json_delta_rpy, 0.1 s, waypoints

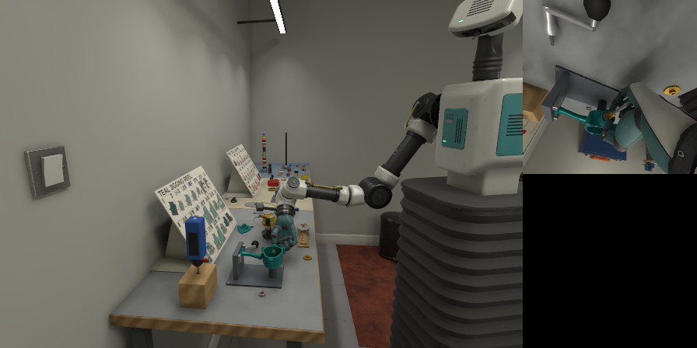R 570 -93 868, 40 91 -3, -17 4 -98, 6, tips 17 31 107, 18 60 108, 6 45 63, -10 43 56, -22 42 50. Base. Camera 708 772 1300, -11 -97 -21, -99 12 -2

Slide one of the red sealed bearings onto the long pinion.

{"arm": {"position": {"x": 0.1, "y": 0.0, "z": 0.1}, "rotation": {"roll": 0.0, "pitch": -0.1, "yaw": 0.9}, "grip": 0.03, "thumb": {"thumb_x": 0.0, "thumb_y": 1.5, "thumb_z": -1.0}, "index": {"index_x": 0.5, "index_y": -2.0, "index_z": -0.5}, "middle": {"middle_x": 0.0, "middle_y": 0.0, "middle_z": -0.1}, "ring": {"ring_x": -0.1, "ring_y": 0.2, "ring_z": -0.2}, "little": {"little_x": 0.5, "little_y": -0.3, "little_z": 0.5}}, "base": {"forward": 0.4, "left": 0.2, "turn_left": 0.0}}
